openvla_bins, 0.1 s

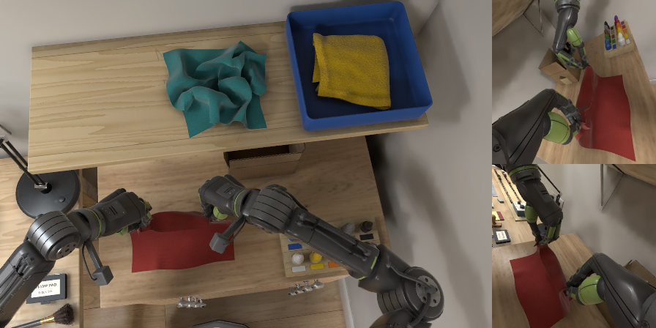R -76 104 918, -21 47 86, -67 -71 23, 0, tips 14 37 125, 20 49 125, 6 49 126, -10 43 56, -22 42 51. L -231 127 921, 0 31 95, -76 62 -21, 0, tips 15 -40 122, 23 -53 124, 6 -53 124, -10 -43 56, -22 -42 51. Base. Camera 1044, 1 -32 -95

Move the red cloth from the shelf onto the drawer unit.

127 125 134 128 128 128 1 128 128 128 128 128 128 128 128 128 128 128 128 128 128 128 127 125 135 128 128 128 0 128 128 128 128 128 128 128 128 128 128 128 128 128 128 128 128 128 128
